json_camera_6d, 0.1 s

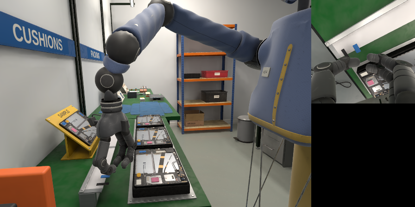R -116 195 589, 4 98 17, 45 -17 88, 15, tips 0 -19 159, 15 18 160, -15 18 160. Base. Camera 1163, -3 -98 -18
{"arm": {"position": [-0.116, 0.195, 0.589], "rotation": [-0.893, -0.041, 0.449, 0.449, -0.173, 0.877], "gripper": 0.015, "thumb": [0.000, -0.019, 0.159], "index": [0.015, 0.018, 0.160], "middle": [-0.015, 0.018, 0.160]}, "base": [0.000, 0.000, 0.000]}

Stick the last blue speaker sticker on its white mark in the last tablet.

{"arm": {"position": [-0.138, 0.195, 0.584], "rotation": [-0.992, 0.024, 0.123, 0.116, -0.181, 0.977], "gripper": 0.015, "thumb": [0.000, -0.020, 0.159], "index": [0.015, 0.018, 0.160], "middle": [-0.015, 0.018, 0.161]}, "base": [0.000, 0.000, 0.000]}
